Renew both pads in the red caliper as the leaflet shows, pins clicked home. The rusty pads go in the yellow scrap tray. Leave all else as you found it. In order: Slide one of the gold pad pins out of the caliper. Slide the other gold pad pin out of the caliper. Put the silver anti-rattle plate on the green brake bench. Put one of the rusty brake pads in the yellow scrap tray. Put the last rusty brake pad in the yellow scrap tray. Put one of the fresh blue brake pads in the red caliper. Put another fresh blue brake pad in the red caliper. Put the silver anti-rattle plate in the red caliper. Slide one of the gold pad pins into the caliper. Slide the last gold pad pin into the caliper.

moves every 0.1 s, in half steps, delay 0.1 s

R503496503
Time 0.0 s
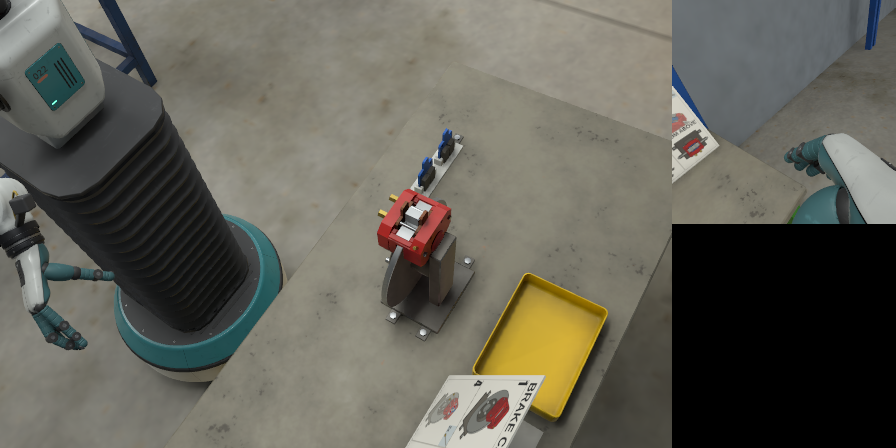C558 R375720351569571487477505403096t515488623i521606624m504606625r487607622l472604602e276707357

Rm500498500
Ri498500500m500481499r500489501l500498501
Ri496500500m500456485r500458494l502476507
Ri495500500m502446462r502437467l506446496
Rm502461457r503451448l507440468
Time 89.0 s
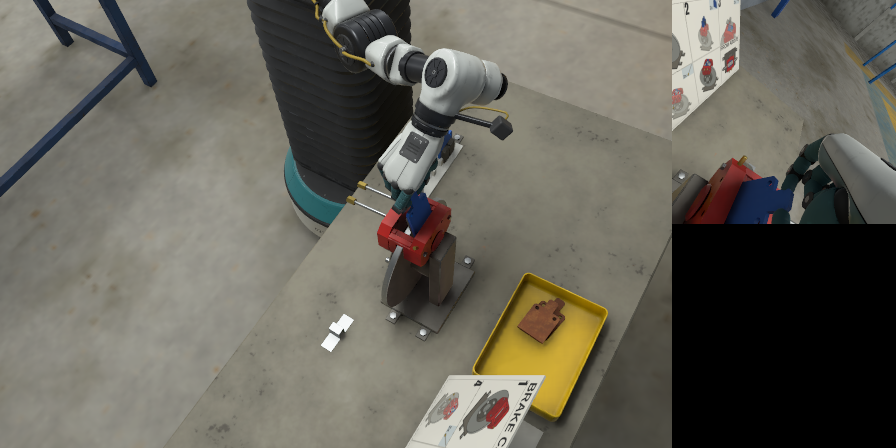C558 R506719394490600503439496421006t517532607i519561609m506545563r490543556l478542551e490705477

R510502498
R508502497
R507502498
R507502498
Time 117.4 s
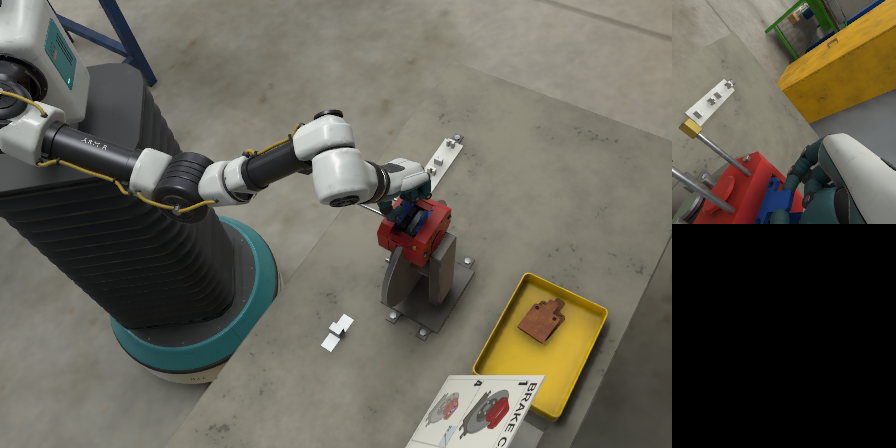C558 R505728395523596485559498581007t518531607i518560608m506545563r490543556l478542551e411710402

R496508502
R496508502
R496508502
hold
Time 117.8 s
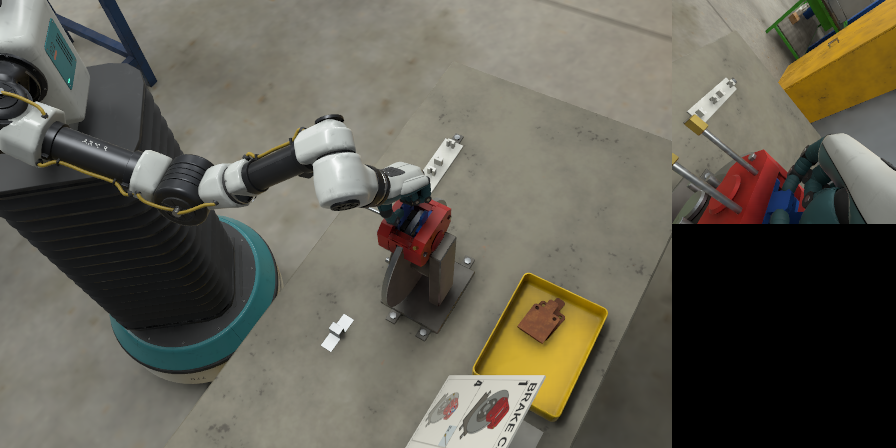C558 R504730395523596485559498581007t518531607i518560608m506545563r490543556l478542551e410711402

hold
R497494503
Rt501517491i504482488
hold
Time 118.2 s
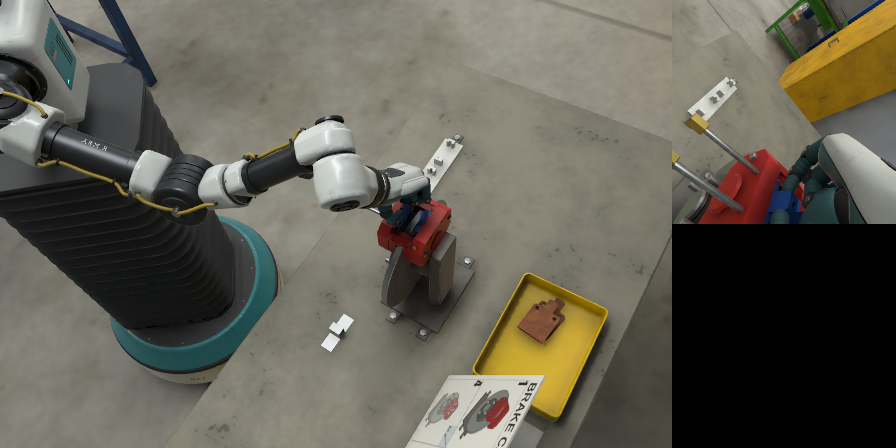C558 R504731395523596485559498581007t518531607i518560608m506545563r490543556l478542551e410711402

hold
R496496502t501514493i503485490
Rt500506498i501494497
Rt500499500i499501500
Rt500497500i498503500
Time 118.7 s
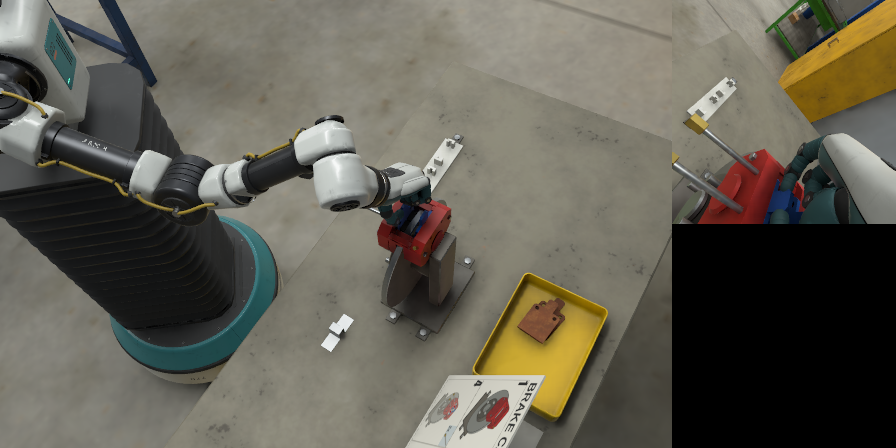C558 R504730395523596485559498581007t518531607i520561608m506545563r490543556l478542551e410711402

Rt500495500i499505500
Rt499492499i498509499m500499505r500499502l500500502
Rt499495499i499507499m500498507r500498506l501498505
Rm500498508r500499504l500499503
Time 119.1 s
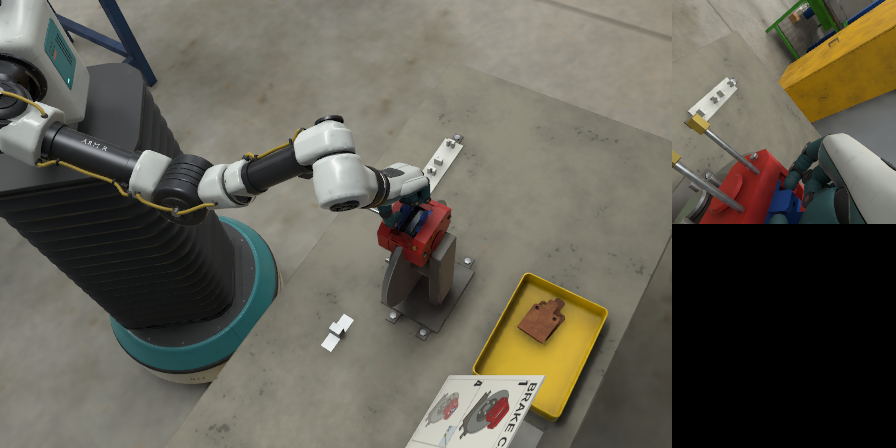C558 R504731395523596485559498581016t517525607i517567608m506545564r490543556l478542552e410711402

Rt500501500m500500506r500497504l501498505
Rr500498504l500499504
Ri500499500l501499503
Rm500500501l500500502
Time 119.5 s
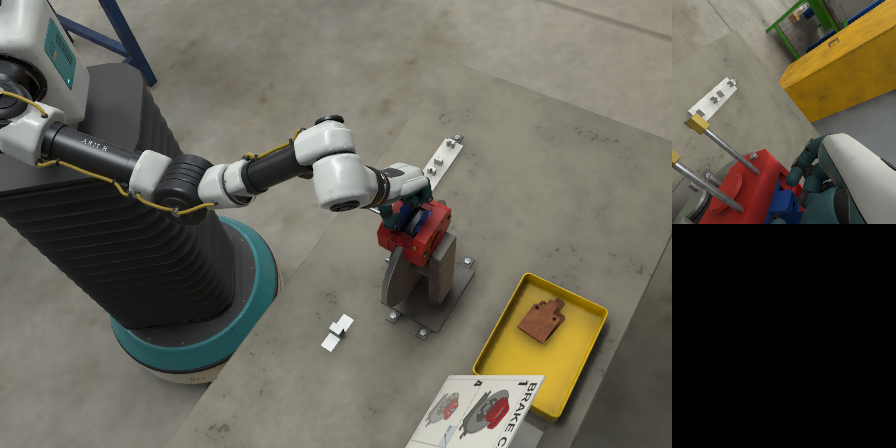C558 R504731395523596485559498581019t517523607i517571608m506544573r490539563l479539558e410711402

Rr500501501
Rr500501501
R497492503r500501501
R497484503r500500501
R496470502t500501500i500499500
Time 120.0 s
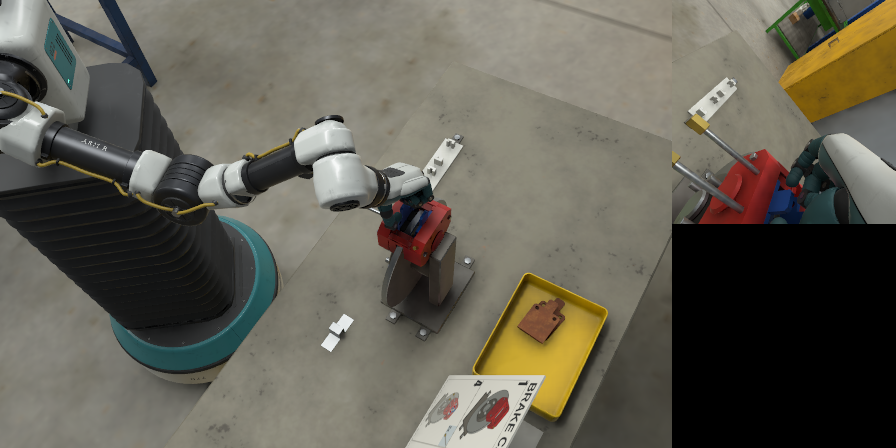C558 R504730395523596485559498581018t517524607i517570608m506544574r490540565l478540560e410711402

R494456497
R485452484
R469462463501500499500
R450482440501498496500
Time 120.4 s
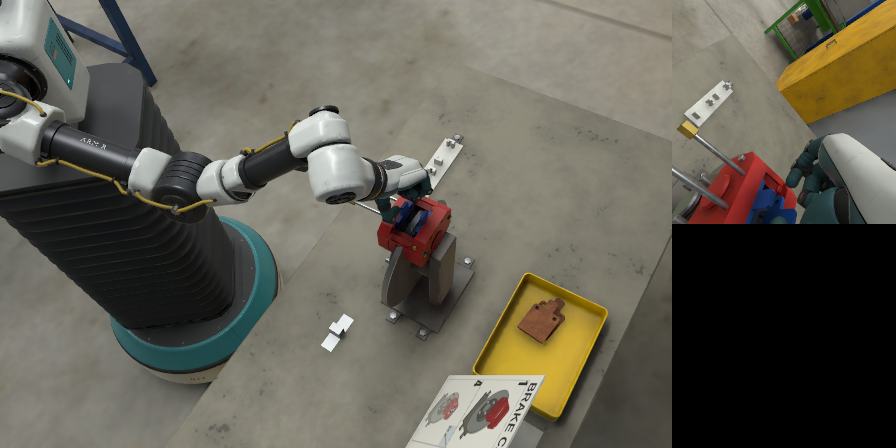C558 R503723394523596485559498581017t517525607i517569607m506544574r490540566l479539560e411708401

R433504422
R426526415498498496500
R425550422497500497500
R430572435497500497500
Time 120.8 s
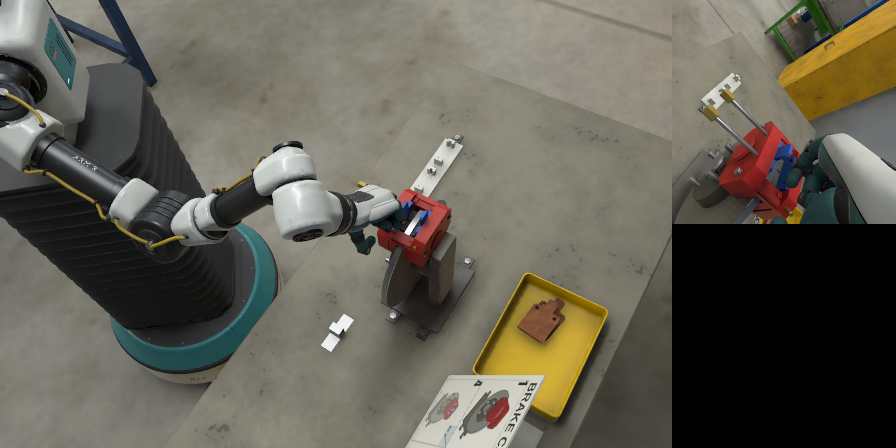C558 R491725379527595485558496581017t517525607i517569607m506544574r490540566l479539560e402715387

R439590451496500499500
R446602464496500499500
R452610478496498499500
R457612485494498497500
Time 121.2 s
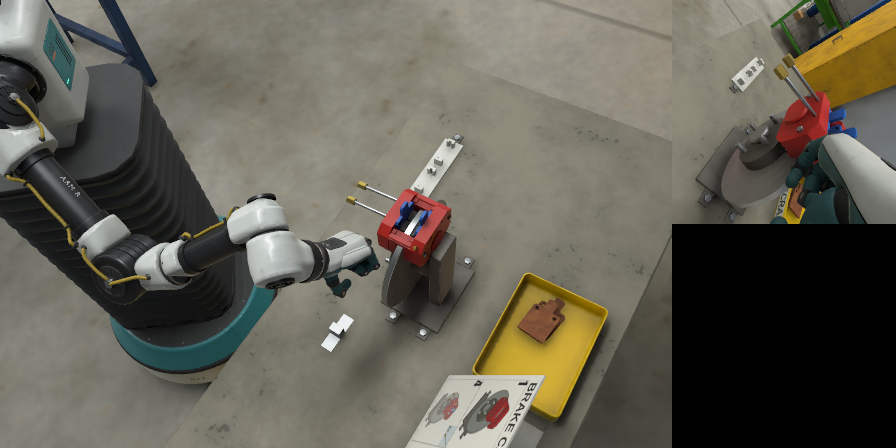C558 R480743369528595482558498581017t517525607i517569607m506544574r490540566l479539560e384724373

R459616492494500497500
R460616496496500496500
R459616497496500496500
R462610497496500496500
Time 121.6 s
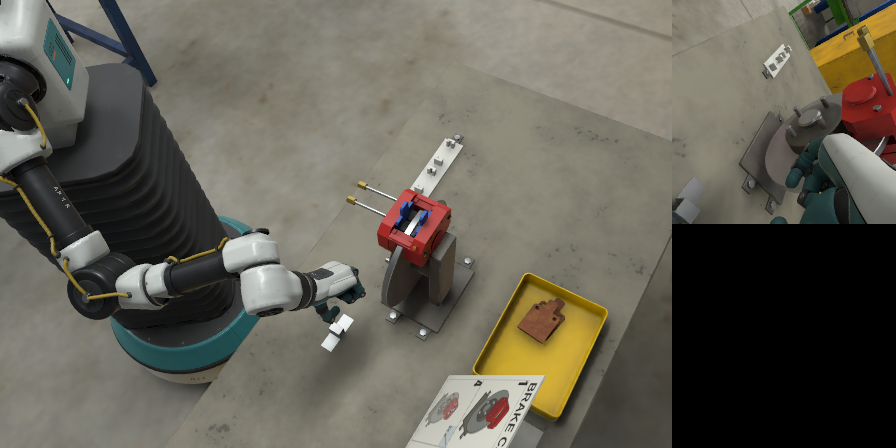C558 R473766367529593480558500582017t517525607i517569607m506544574r490540566l479539560e371731369

R465600497496502496500
R472578498
R480554501
R490528502499500499500
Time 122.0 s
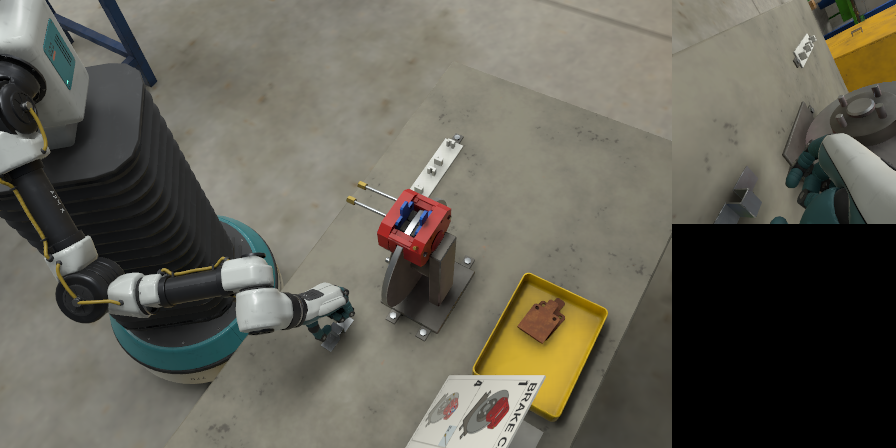C558 R467784366531592477558500581017t517525607i517569607m506544574r490540566l479539560e362737370

R496512502
R499500501
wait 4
R500496503
hold
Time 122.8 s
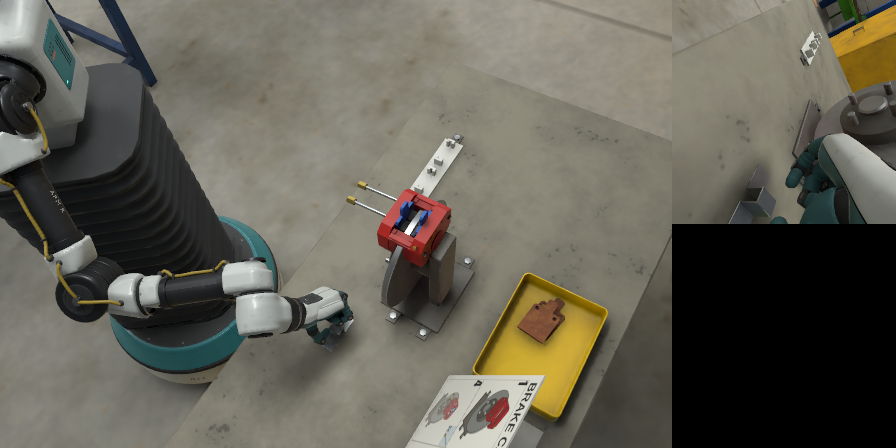C558 R466787366532592477558500581017t517525607i517569607m506544574r490540566l479539560e361738371

R500496503
hold
hold
R499504501
R499514501
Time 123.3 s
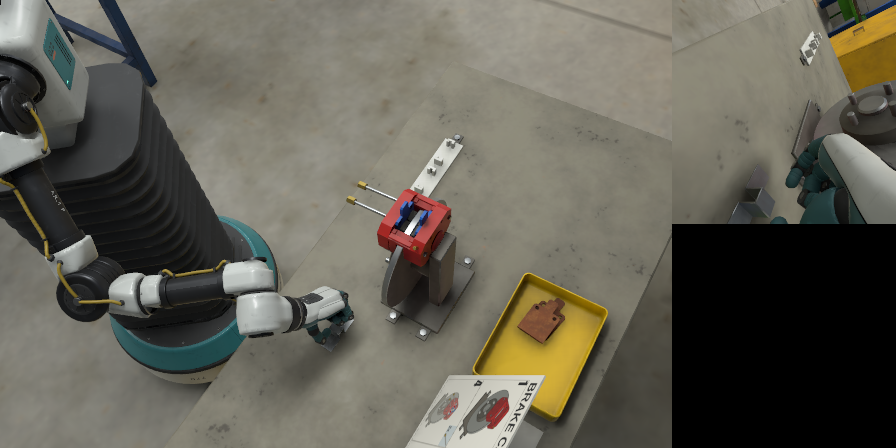C558 R466787366532592477558500581017t517525607i517569607m506544574r490540566l479539560e361738371

R499526501
R500532500500498500500
R500530500
R499522501
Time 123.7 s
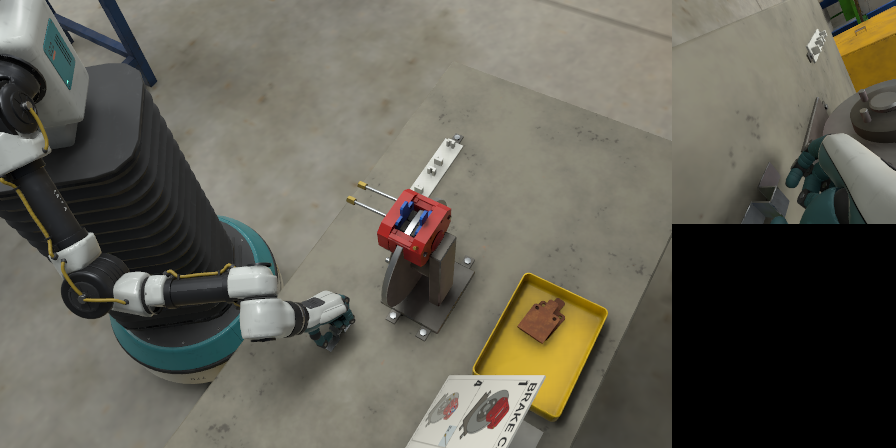C558 R467793366532592477558500582017t517525607i517569607m506544574r490540566l479539560e362739373

R497510503
hold
hold
R499496501t501504500i501495500
hold
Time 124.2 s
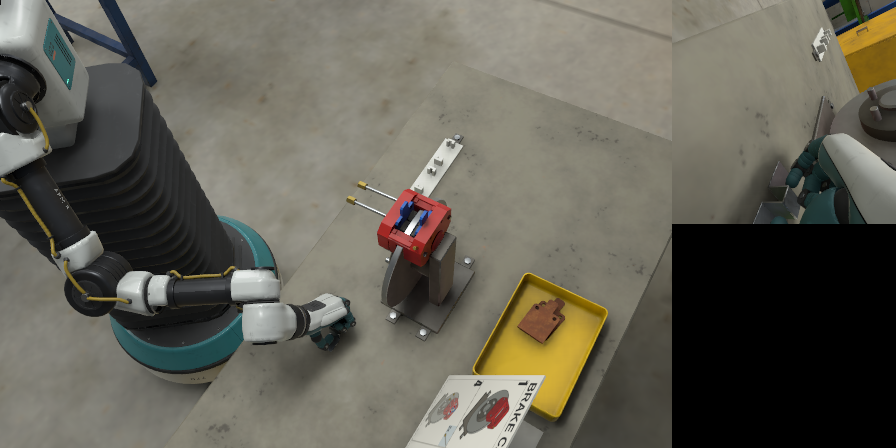C558 R466795366532592477558500582017t517525607i517569607m506544574r490540566l479539560e363740374

Rt500504500i500495500
Ri500495500
Rt500502500i501495500
Rt500502500i500495500
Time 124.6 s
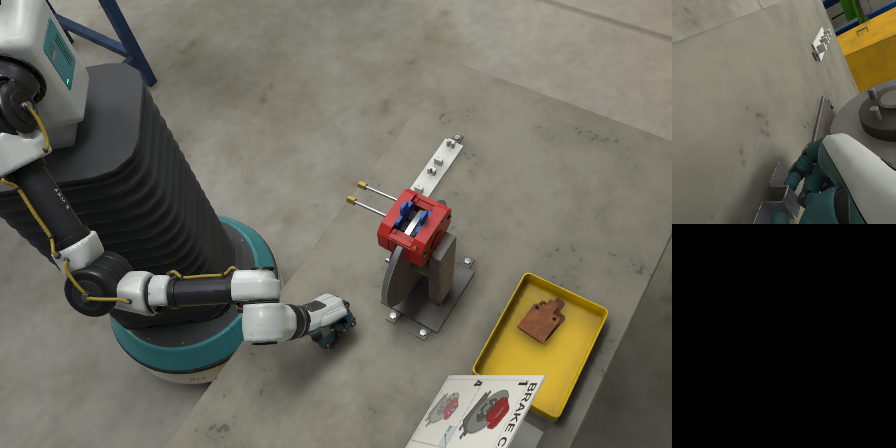C558 R467795366532592477558500582009t517529607i518563608m506544574r490540566l479539560e363740374

Rt500503500i500495500
Rt500500499i500499499
Rt501503498i501497498m500500498r500500498l500500498
Rt501506497i501495497m500500497r500500497
Ri501495497m500500497r500500497l501500497
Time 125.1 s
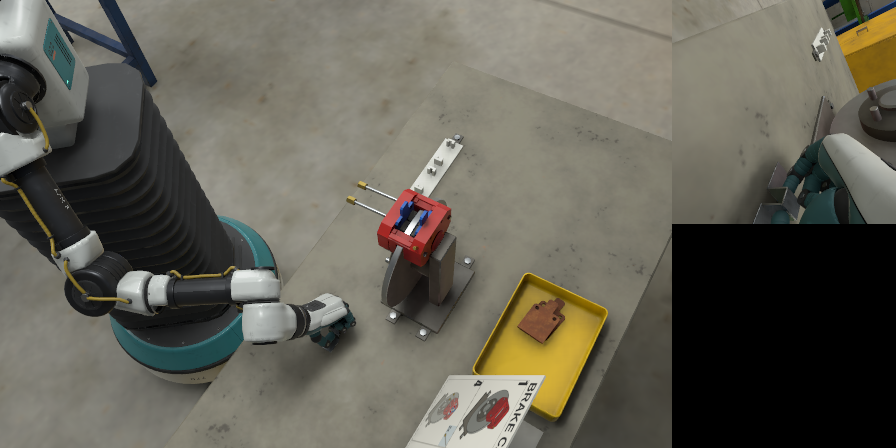C558 R467795366532592477558500582006t518530606i518559608m506544573r490540565l478540559e363740374

Rt500506497i501492497m500500497r500500497
Rm500500497r500500497l501501498
Rm500500497r500500497l500500498
Rm500500497r500500497l500500498
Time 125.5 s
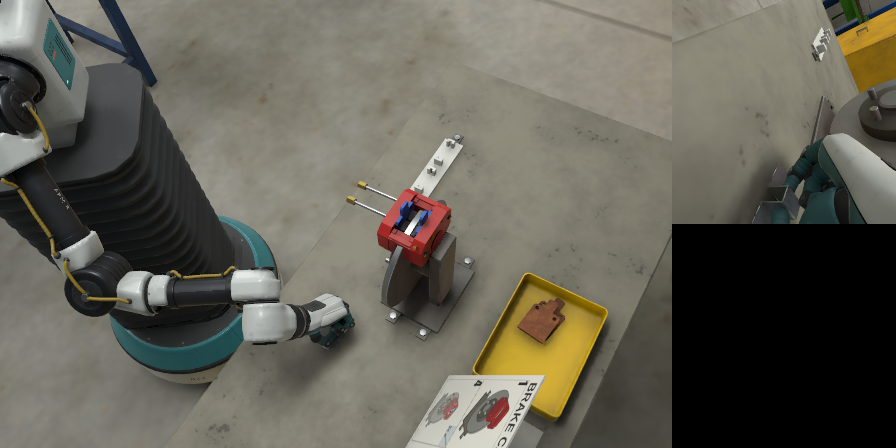C558 R467795366532592477558500582005t518532607i518560608m507544569r490540561l479540556e363740374

hold
Rm500500497r500501498l500501498
hold
R497498500
Rm500501498r499501498l500501498
hold
R499498501
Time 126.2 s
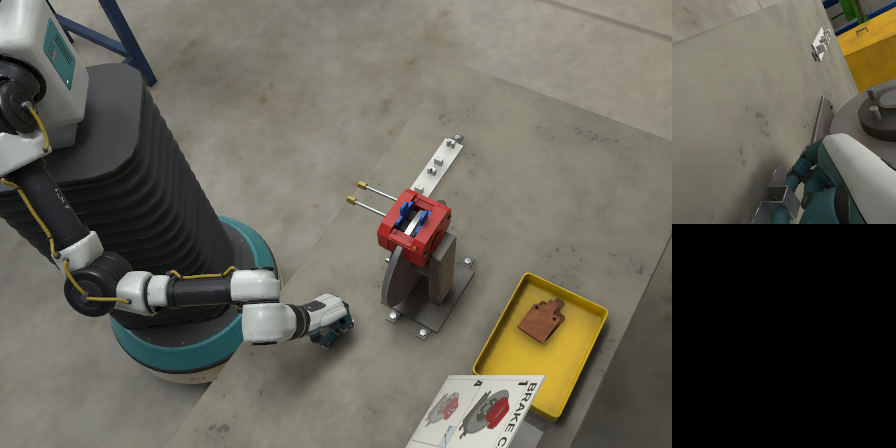C558 R466795366532592477558500582005t518532607i518560608m507544564r490541557l478541552e362740374

Ri502492496r500502499
hold
R499492501
R499482501
R504458501
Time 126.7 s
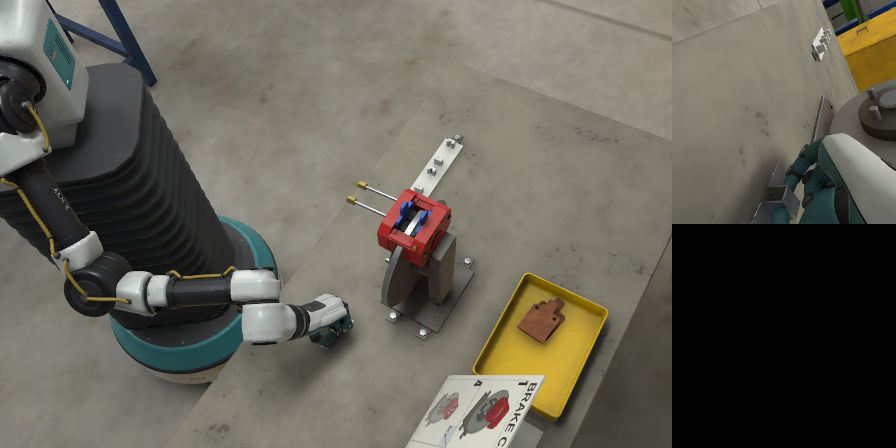C558 R466795366532592477558500582005t518532607i519560608m507545563r490543556l478542551e363740374

R511430502
R520404505
R528388505500498500500
R533378503
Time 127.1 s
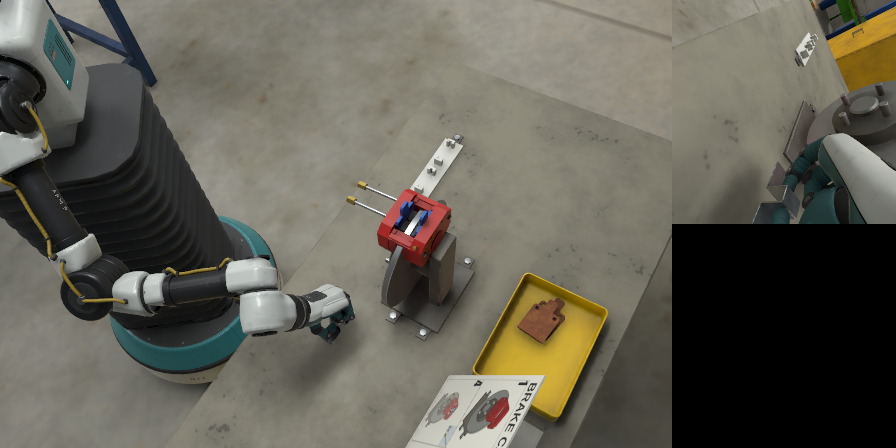C558 R469782366532592477557500582005t518532606i519560608m507545563r490543556l478542551e363737371

R533374503
R531374505
R531374505500498500500
R534374507
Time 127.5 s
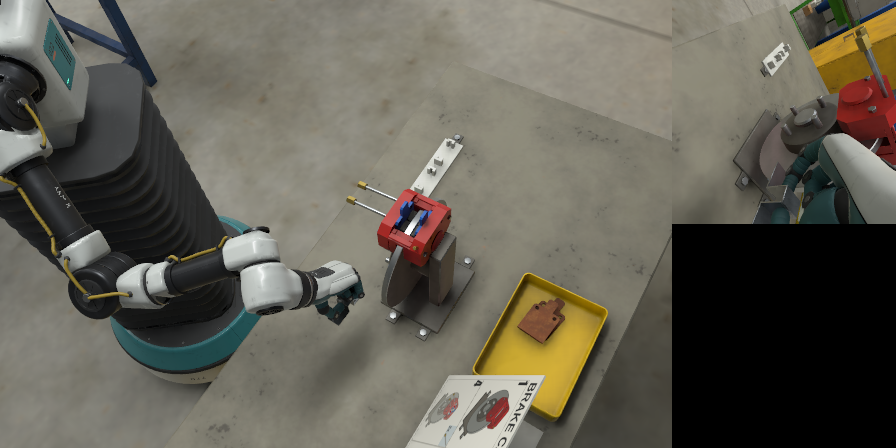C558 R476759367532592478557500582005t518532606i519560608m507545563r490543556l478542551e371731369

R537376510501498499500
R543382518501500499500
R548384525
R555392538500502497500
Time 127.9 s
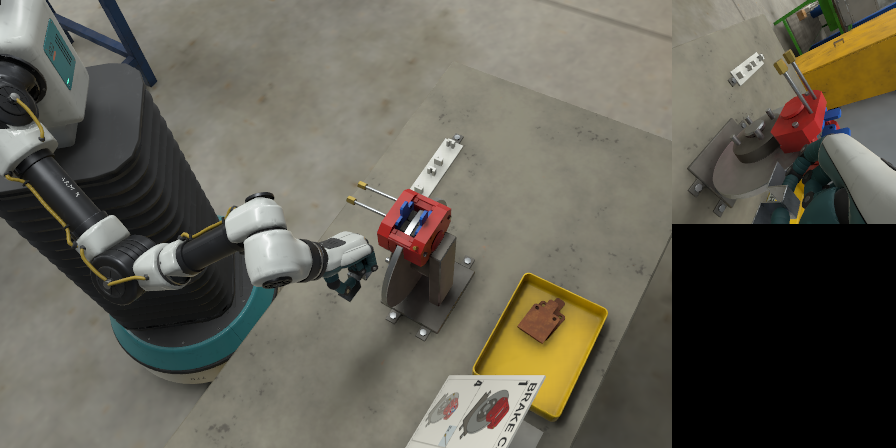C558 R484736368533592479556499583005t518532606i519560608m507545563r490543556l478542551e384724372

R561400552501500496500
R568420565
R569442575500500500500
R565474580497500503500
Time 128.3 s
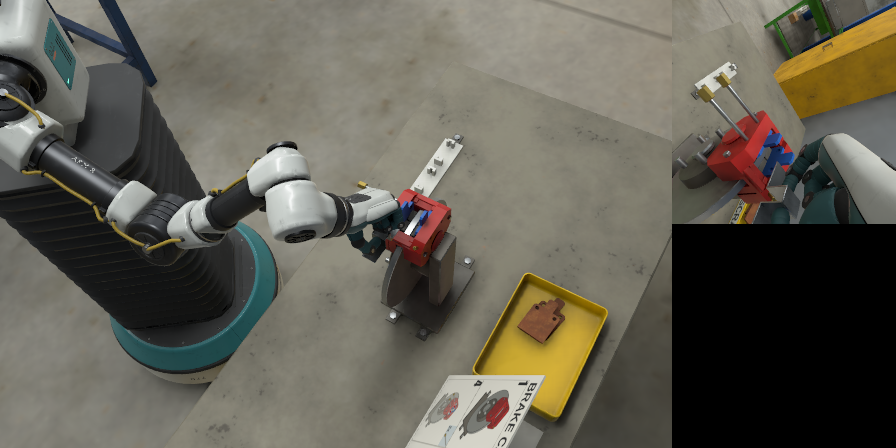C558 R496719378534592480556498583005t518532606i519560608m507545563r490543556l478542551e401714385

R559502577
R545520563496498502500
R524524539
R508516518t499505498i501491495
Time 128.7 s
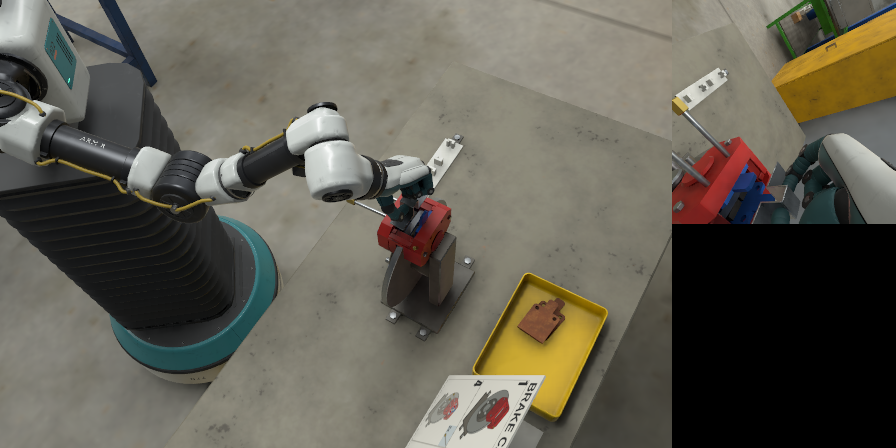C558 R507720391532592478555500583005t518532606i519560608m507545563r490543556l478542551e411707401

R500508506
hold
hold
hold
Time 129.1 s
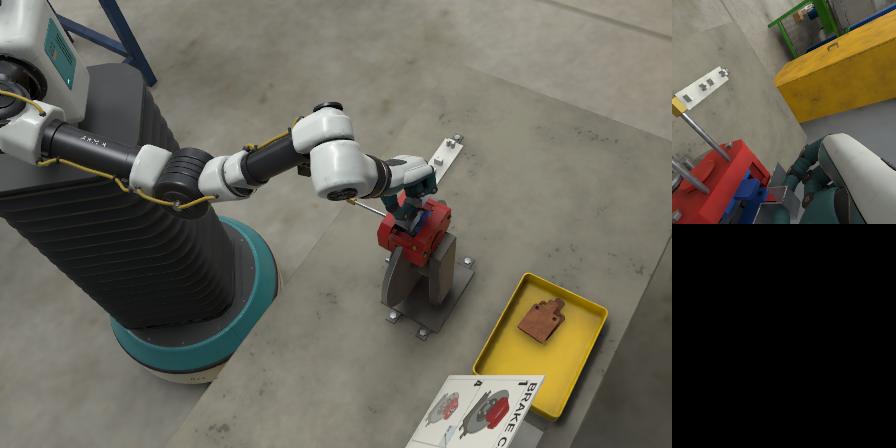C558 R508722392532592478555500583005t517532607i519560608m507545563r490543556l478542551e412707403

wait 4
R496498504501502499500
R496502504503502497500
R496512504504502498500
R499520501504502501500
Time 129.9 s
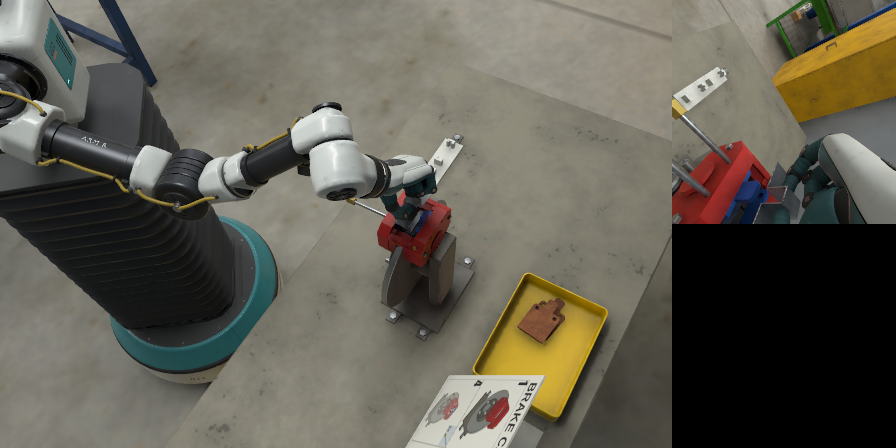C558 R508723393533592479556499583005t517532607i519560608m507545563r490543556l478542551e411708403

R499526501506502505500
R497526503506500508500
R496520502506500508500
R496516502505500507500
